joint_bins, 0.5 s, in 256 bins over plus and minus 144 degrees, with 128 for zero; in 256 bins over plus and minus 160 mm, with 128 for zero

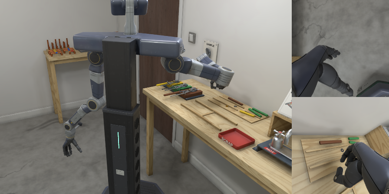R joints 64 73 -88 87 38 -104 109, 474 -453 948, 0 0 -100, -1 -100 0, 6, tips 17 31 104, 18 61 105, 6 43 72, -10 40 64, -21 39 58. L joints 90 12 -5 32 2 -35 -7, 107 468 496, -9 -47 -88, -15 -87 48, 96, tips 15 12 123, 21 -106 124, 4 -106 125, -13 -107 122, -28 -104 102. Torso joints 615. Base. Camera -1187 -453 1612, 87 26 -41, 29 -96 0

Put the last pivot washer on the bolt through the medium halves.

129 127 132 108 128 127 136 41 128 128 128 128 130 128 128 128 128 128 128 128 127 128 129 128 128 128 128 128 128 128 255 128 128 128 128 128 128 128 128 128 128 128 128 128 128 128 128 128 128 128
